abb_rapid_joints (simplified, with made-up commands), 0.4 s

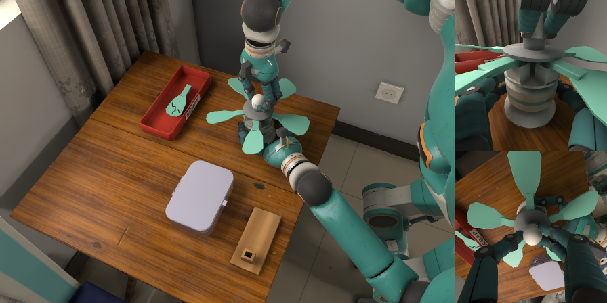R joints 104 70 -61 117 91 -93 -67, 478 -173 762, 1 1 -100, -74 67 0, 20, tips 0 -19 145, 12 19 146, -12 19 146. L joints 40 6 -33 105 -150 28 -113, 474 -169 678, 54 -83 -13, -84 -55 0, 68, tips 0 43 145, 12 -42 147, -12 -42 146. Torso joints 283. Base. Camera 460 447 1451, 9 -56 -82, -99 -9 -4
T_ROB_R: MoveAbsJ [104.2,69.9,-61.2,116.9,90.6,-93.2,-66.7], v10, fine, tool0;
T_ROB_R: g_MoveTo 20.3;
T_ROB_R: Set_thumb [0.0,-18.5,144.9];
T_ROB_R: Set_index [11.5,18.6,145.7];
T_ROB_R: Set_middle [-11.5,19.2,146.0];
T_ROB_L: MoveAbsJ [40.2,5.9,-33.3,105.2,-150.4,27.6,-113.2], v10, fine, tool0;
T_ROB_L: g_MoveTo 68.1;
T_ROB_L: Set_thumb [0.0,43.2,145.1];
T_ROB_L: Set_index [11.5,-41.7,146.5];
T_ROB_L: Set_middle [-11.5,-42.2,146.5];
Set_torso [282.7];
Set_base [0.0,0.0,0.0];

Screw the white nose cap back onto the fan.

T_ROB_R: MoveAbsJ [104.2,70.1,-61.5,117.2,90.7,-92.9,-12.4], v10, fine, tool0;
T_ROB_R: g_MoveTo 5.5;
T_ROB_R: Set_thumb [0.0,-8.6,140.9];
T_ROB_R: Set_index [11.5,12.6,143.7];
T_ROB_R: Set_middle [-11.5,11.1,144.0];
T_ROB_L: MoveAbsJ [40.1,5.9,-33.3,105.1,-150.4,27.5,-113.2], v10, fine, tool0;
T_ROB_L: g_MoveTo 53.6;
T_ROB_L: Set_thumb [0.0,7.3,135.3];
T_ROB_L: Set_index [11.5,-10.7,139.5];
T_ROB_L: Set_middle [-11.5,-11.2,140.4];
Set_base [-0.1,0.0,0.0];
